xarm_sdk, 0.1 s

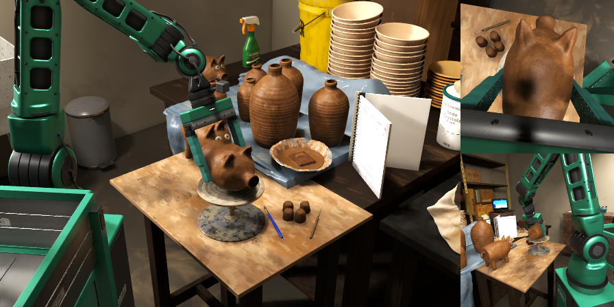R 383 -469 152, -33 -34 -88, -71 70 0, 108. Camera -724 -623 830, 86 11 -49, 12 -99 -2
arm.set_servo_cartesian([382.8, -469.2, 152.2, -179.9, -28.3, -134.8])
arm.set_gripper_position(716)

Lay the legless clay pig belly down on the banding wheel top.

arm.set_servo_cartesian([382.4, -468.9, 149.3, -179.9, -28.4, -134.8])
arm.set_gripper_position(636)
